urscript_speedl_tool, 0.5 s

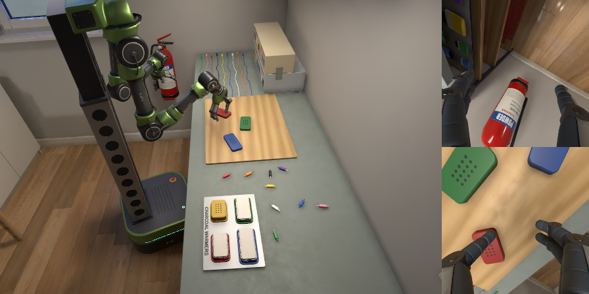R -48 882 1246, 0 100 -2, -68 -1 -73, 64, tips 0 -41 145, 12 40 146, -12 40 146. L -429 948 1725, 18 88 45, -89 33 -30, 126, tips 0 75 145, 12 -74 147, -12 -74 147. Base. Camera 1813, -4 67 75, 100 6 0

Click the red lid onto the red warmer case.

speedl(in_tool([-0.077, -0.092, 0.006, 0.00, 0.00, -0.16]), a=5) # right
rq_move(126) # right
set_thumb([0.000, 0.000, 0.000]) # right
set_index([0.000, 0.000, 0.000]) # right
set_middle([0.000, 0.000, 0.000]) # right
speedl(in_tool([0.000, 0.000, 0.001, 0.00, 0.00, 0.00]), a=5) # left
rq_move(0) # left
set_thumb([0.000, 0.000, 0.000]) # left
set_index([0.000, 0.000, 0.000]) # left
set_middle([0.000, 0.000, 0.000]) # left
set_base([0.000, 0.000, 0.000])
